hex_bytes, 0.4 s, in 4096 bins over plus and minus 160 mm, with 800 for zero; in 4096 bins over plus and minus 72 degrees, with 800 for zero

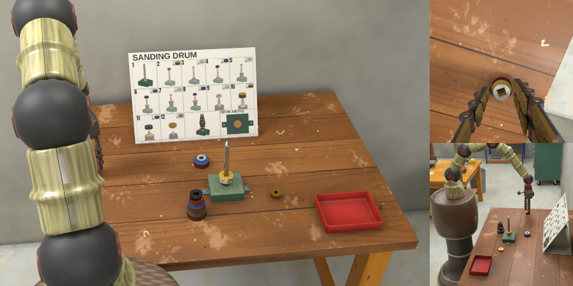R -373 942 1017, 0 100 0, -90 0 -44, 43. Camera 1783, 1 64 77, 100 -1 0

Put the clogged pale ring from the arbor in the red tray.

8007FD77F7FE7F481593C
